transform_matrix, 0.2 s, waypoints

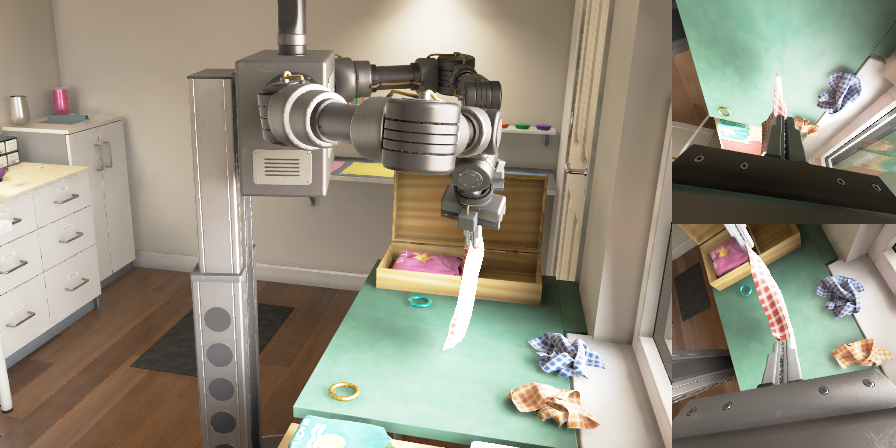R 423 -215 311, 12 53 -84, 92 -37 -11, 2. L 467 0 281, -5 -36 -93, 99 -15 1, 2. Base. Camera 209 -1473 742, -4 95 -31, 100 4 1
right matrix: 0.370 0.921 0.118 0.423 0.761 -0.374 0.530 -0.215 0.533 -0.107 -0.840 0.311; gripper: 0.002
left matrix: 0.143 0.989 -0.046 0.467 0.920 -0.150 -0.363 0.000 -0.366 0.010 -0.931 0.281; gripper: 0.002
base: 0.000 0.000 0.000

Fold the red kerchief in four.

right matrix: 0.320 0.940 0.120 0.422 0.763 -0.331 0.555 -0.184 0.561 -0.086 -0.823 0.299; gripper: 0.003
left matrix: 0.201 0.979 -0.044 0.471 0.947 -0.206 -0.246 0.040 -0.250 0.008 -0.968 0.295; gripper: 0.003
